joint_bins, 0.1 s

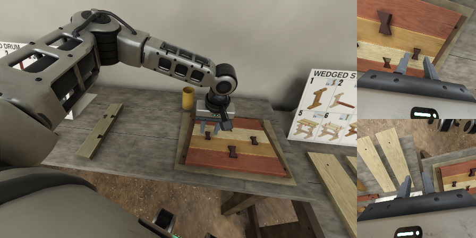R joints 92 78 -80 118 -84 100 24, 360 -340 976, 1 1 -100, -29 96 0, 29. L joints 95 21 -108 97 92 -73 -88, 428 51 854, 1 0 -100, -29 96 0, 37. Torso joints 373. Base. Head 24 48. Camera 112 32 1244, 61 27 -74, 41 -91 0

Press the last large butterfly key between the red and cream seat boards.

128 128 128 128 128 129 128 68 134 139 126 139 131 129 135 140 127 128 128 128 128 128
